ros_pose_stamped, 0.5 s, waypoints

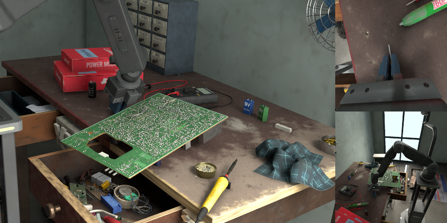R 461 178 23, -4 45 -89, 100 8 0, 6. Camera -175 -881 489, 57 74 -36, 80 -59 6
pose: {position: {x: 0.4605, y: 0.1776, z: 0.0232}, orientation: {x: -0.660, y: -0.715, z: -0.155, w: 0.170}}
gripper: {position: 0.0061}

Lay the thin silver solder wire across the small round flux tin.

pose: {position: {x: 0.4635, y: 0.1662, z: 0.1402}, orientation: {x: -0.661, y: -0.715, z: -0.155, w: 0.170}}
gripper: {position: 0.0050}
